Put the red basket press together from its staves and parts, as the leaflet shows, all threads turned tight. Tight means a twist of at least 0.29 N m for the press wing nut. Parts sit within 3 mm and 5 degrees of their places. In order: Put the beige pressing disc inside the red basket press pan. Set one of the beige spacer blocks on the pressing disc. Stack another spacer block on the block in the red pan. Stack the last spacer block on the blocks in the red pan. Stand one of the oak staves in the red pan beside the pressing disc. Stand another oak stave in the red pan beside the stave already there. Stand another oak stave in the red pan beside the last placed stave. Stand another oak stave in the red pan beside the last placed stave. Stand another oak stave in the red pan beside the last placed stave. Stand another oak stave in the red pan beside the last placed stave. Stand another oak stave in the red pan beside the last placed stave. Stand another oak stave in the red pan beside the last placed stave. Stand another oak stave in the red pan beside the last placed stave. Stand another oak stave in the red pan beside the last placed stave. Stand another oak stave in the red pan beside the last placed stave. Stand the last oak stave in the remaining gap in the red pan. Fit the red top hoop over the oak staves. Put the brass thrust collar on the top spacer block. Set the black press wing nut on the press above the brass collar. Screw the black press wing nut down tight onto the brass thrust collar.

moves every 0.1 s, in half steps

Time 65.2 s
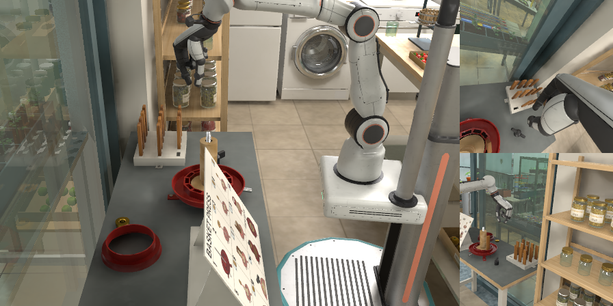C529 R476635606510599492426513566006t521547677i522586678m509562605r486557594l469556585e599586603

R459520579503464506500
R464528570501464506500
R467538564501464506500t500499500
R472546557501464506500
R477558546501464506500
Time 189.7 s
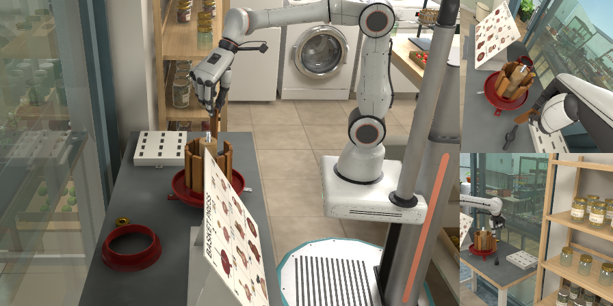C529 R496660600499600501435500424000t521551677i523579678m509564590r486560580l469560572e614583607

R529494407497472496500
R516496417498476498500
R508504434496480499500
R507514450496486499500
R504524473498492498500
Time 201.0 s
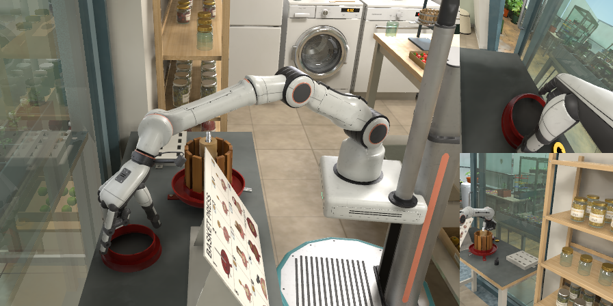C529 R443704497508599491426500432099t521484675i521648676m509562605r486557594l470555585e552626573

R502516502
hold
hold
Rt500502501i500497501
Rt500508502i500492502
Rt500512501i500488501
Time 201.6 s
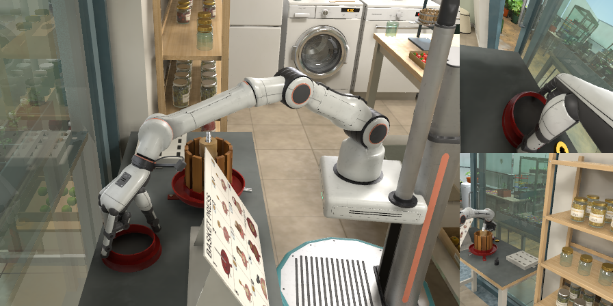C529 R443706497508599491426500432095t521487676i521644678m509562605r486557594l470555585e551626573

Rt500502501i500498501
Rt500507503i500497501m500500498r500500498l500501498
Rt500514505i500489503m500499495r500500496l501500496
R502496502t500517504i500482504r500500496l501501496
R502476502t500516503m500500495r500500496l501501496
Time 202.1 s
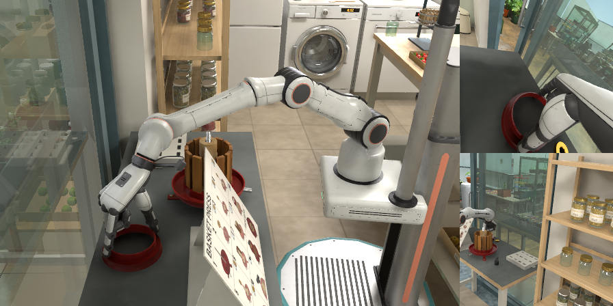C529 R443706497508599491426499432088t521491677i521640679m509561601r486557590l470556581e551626573

R502448502t500518503i501482503m500500495r500500496l501501496
R502416502i501483503r500501496
R503396504m500500496r500501496l500501497
R503390504m500500496r500501496l500501497
R505392503
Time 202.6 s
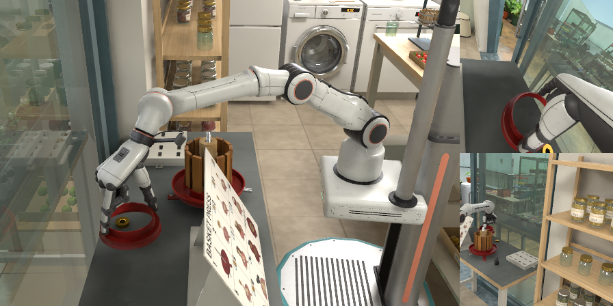C529 R443685498507599491426499433087t521492677i522638679m509562594r486558584l470558575e553624574

R509394509500502500500m500501496r500501496l500501497
R512394514
R520396523500504498500
R527402532500504498500t501517503m500501498r499502499l500501499
R535408543500506500500
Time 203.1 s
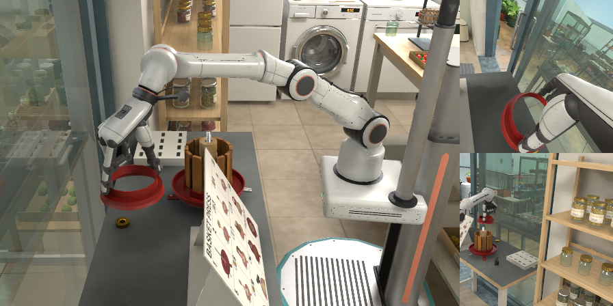C529 R446658502507599490424499435087t521492677i522638679m509563590r486559580l469559572e555620576

R542414552500508500500
R547424560502508500500
R552434567502508498500
R557444572500510498500
R560452576500512500500
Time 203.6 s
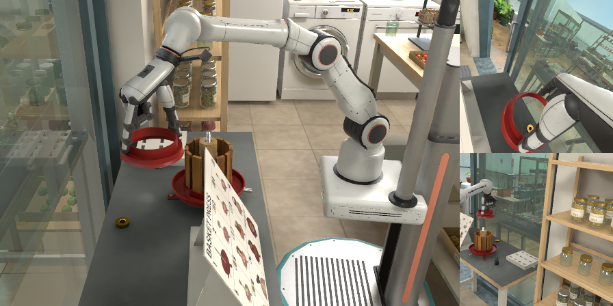C529 R459639518506599489419499442088t521492677i522638679m509564589r486560580l469560572e572600587

R562462578502512500500
R562466580502512498500
R562470580502510498500
R563472582502510498500
R565480583504512497500
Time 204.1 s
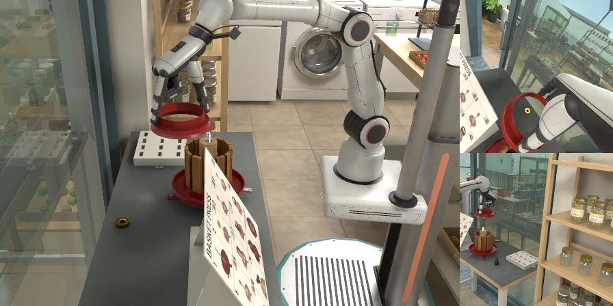C529 R475631540504599488413498451088t521492677i522638679m509564589r486560580l469560572e596587598

R563492582504512497500
R558514574502510498500
R552536567502510498500
R542562554502508498500
R531578542502506498500
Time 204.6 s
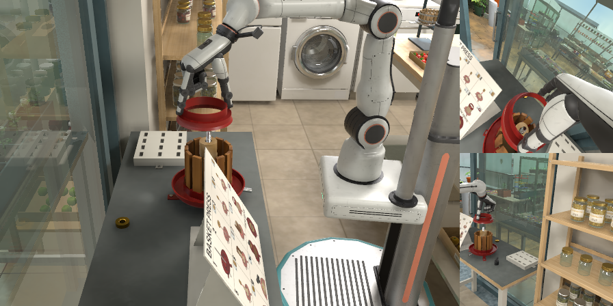C529 R489638558503599487408498461088t521492677i522638679m509564589r486560580l469560572e617583605

R518584526
R510578513
R505558505502500500500
R503538504
R502518502
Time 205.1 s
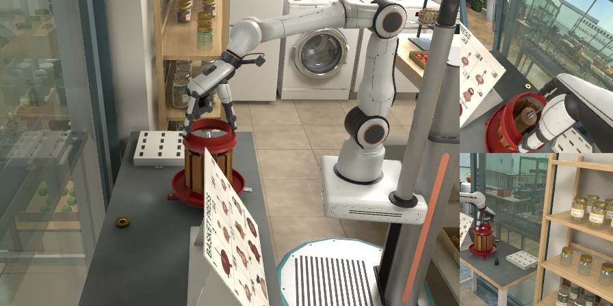C529 R492656562504599488408499462088t521492677i522638679m509564589r486560580l469560572e619583605

hold
hold
hold
R498508500500500502500
R496518499503500504500
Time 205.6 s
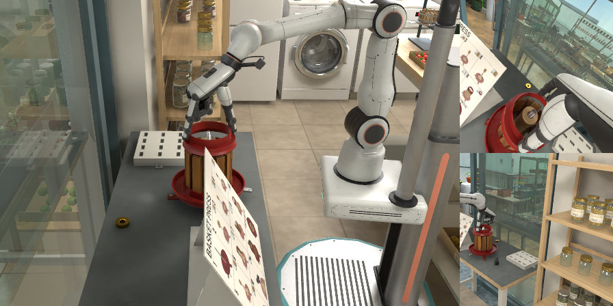C529 R492658562504599489408499462088t521492677i522638679m509564589r486560580l469560572e619583605

R498522498t502517503i499484503r500501499
R500520500
R502520502
R502520502t500513503i500487503
R502512502t500505501i501496501
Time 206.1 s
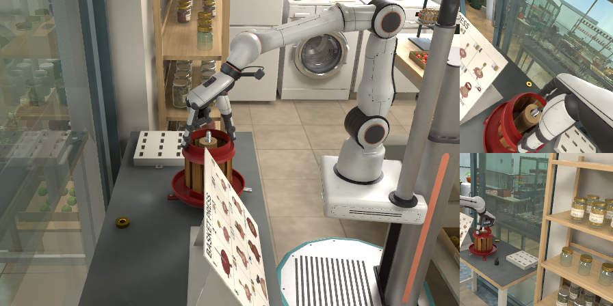C529 R491665562503599490408499462089t522491677i520638679m509564589r486561579l469560572e618583605

Rt500501500i501502499
Rt500501500i500503499
Rt500501500i500503499
Rt500500501i500504499
Rt500499500i500507498
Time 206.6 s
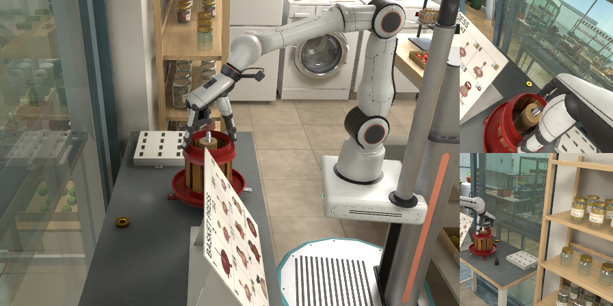C529 R491665562502599490408498462091t522488676i521639679m509564589r486561579l469560572e618583605

Ri500507498
Rt500498500m500499503r500499502l500499502
Rt499498500i500503499m500499508
Ri500502499m500497510r500497508l501497507
Rt499499500m500499510r500498506l502496506
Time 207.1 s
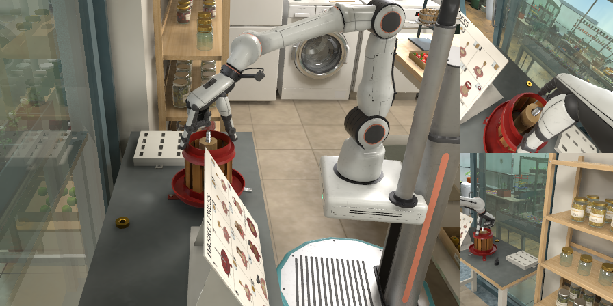C529 R491665562503599490408499462097t521485675i521645677m509562596r486559583l469558575e618583605

Rt500499500i500503499m500500508l501498507
Rr500500503l501500505
Rm500501503r500500503l500501504
Rr500500503l501500503
Rr500500503
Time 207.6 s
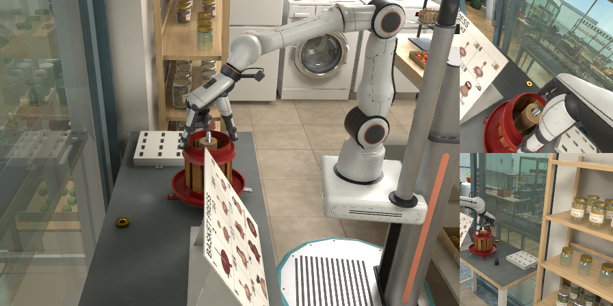C529 R491665562503599490408499462098t521484675i521646677m509562605r486558590l470556584e618583605

Rr500500503
hold
Rr500499502
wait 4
R500500502
hold
hold
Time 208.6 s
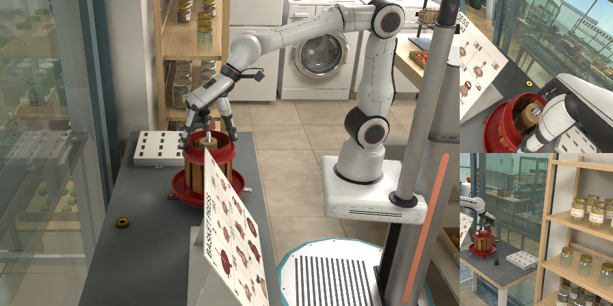C529 R491665562503599490408499462099t522484675i521646677m509562605r486557594l470556585e618583605

hold
R502474502
R502450500t500502501i500497501
R501438494t500508501i500491501
R500444484t500512501i501488501
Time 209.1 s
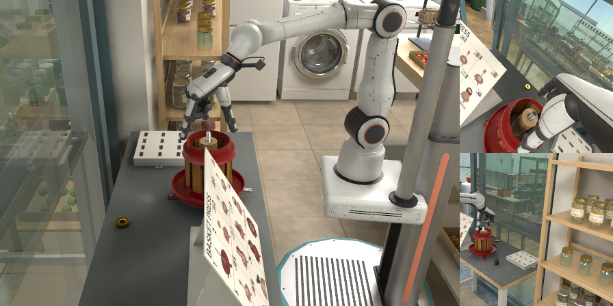C529 R491655560502599490407498462091t522488676i521639678m509562605r486557594l470556585e619583605

R495466466t500513501i501488500
R492494449502500500500i500489500
R490520431i500489500
R486536417502500502500i500489500
R477548412t500502498i500489500
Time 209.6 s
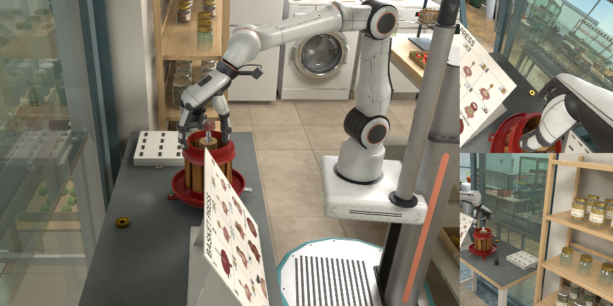C529 R488658543503600492407499462069t522500677i522620678m509562605r486557594l470556585e612583603

R468552418502500502500t500508499i500489500
R452556434502500502500t500511500i500488500
R436560449503500504500t500512500i500488500
R423562469t500512500i500495500
R417560484501500504500t500511500i500496500
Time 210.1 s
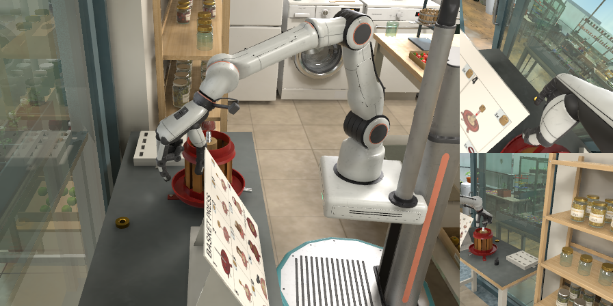C529 R471675528503600496408501462044t522517677i522605678m509562605r486557594l470556585e593589592

R414556495501500504500t499511500
R413554497501500504500t499511500
R413556497501500504500t500501499i500496499r500500499
R413556499501502506500t501506499i501491498m500500497r500501497l500500498
R413558499503502506500t500503500i499500500m499500500r499500500l500499500
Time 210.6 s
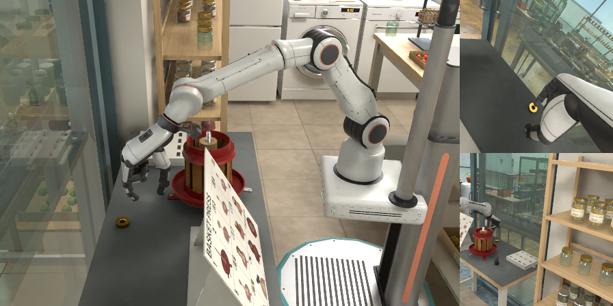C529 R448690526502600498407501462030t522529676i522597677m509562604r486557592l470556584e571601585

R417556498t500507500i500497500m500500499r500500499l500500499
R425554499501500504500t500500501i499505501m500500502r500500502l500500501
R439548501t500500501r500500501
R464540503501500504500t500499500
R484534504
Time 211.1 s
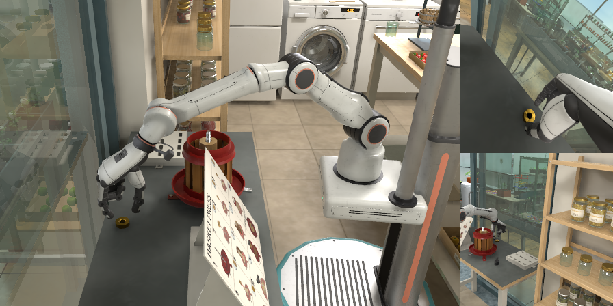C529 R432704525501600500408501462030t521531677i522602678m509562605r486557594l469555585e555618580

R496518503
hold
R500496502
hold
R501500504
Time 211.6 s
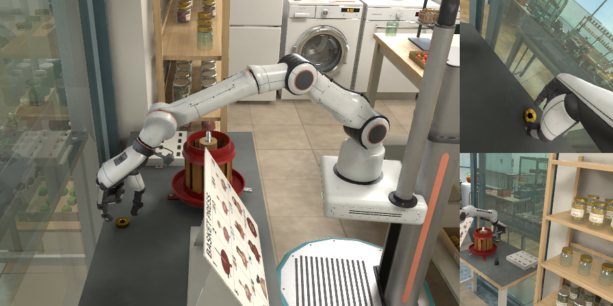C529 R431706525500600500408500462030t521531676i522602678m509562605r486557594l469555585e554619580

R501512506
R501526508
R503532506
R503526504
R502512502
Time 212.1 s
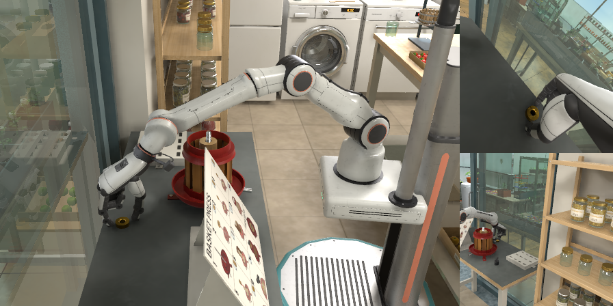C529 R431711526500600500408500462030t521531676i522602678m509562605r486557594l469555585e553620580

hold
Rt500506500i500494500
Rt500511500i500489500
Rt500505499i500495499m500500499r500500499
Rt501510498i501490498m500500496r500501496l501501497
Rt501513497i502487497m500499495r500500496l501501496
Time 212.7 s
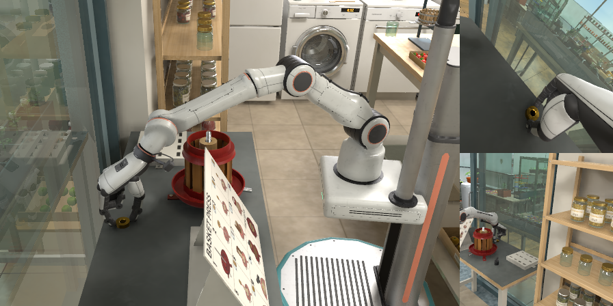C529 R431712526500600500408500462021t521536676i522595677m509562604r486557592l470556584e553620580

R502508502m500500495r500500496
Ri501491498m500500495r500500496l501501496
Rm500500496r500501496
Rm500500496r500501496l501501497
Rm500500496r500501496l500501497
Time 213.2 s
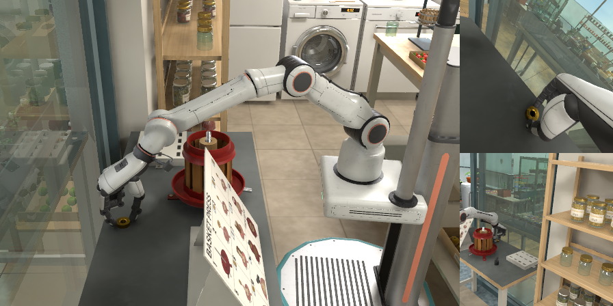C529 R431712526500600500408500462019t521537676i522592677m509562596r486558586l470557578e553620580

Rm500500496r500501496l500501497
R503494504m500500496r500501496l500501497
R503470504
R507434505t501512498i501491498m500501497r499502498l500501498
R511400506500502502500
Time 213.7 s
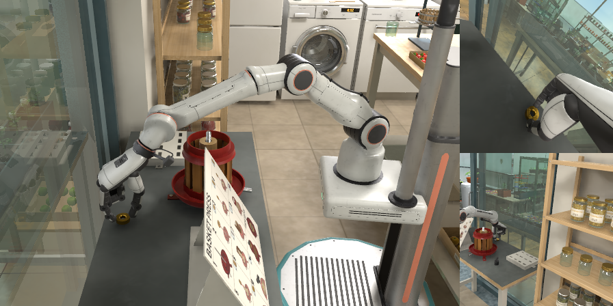C529 R432706527500600500408500462018t521538676i522593678m509562590r486559581l469559573e555618581

R520390511500504502500
R529392516500504500500
R540398522500506498500
R549404529500508498500
R560412534500510498500
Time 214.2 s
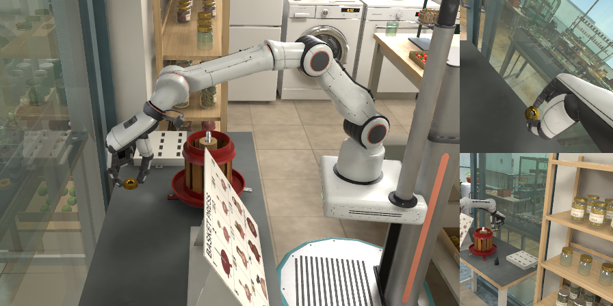C529 R440678531499600499406499467018t521539676i522593678m509563589r486560580l469560573e566605585

R569420540502510500500
R575432543502512498500
R582442546502512498500
R586448550502512498500
R589452552502514498500
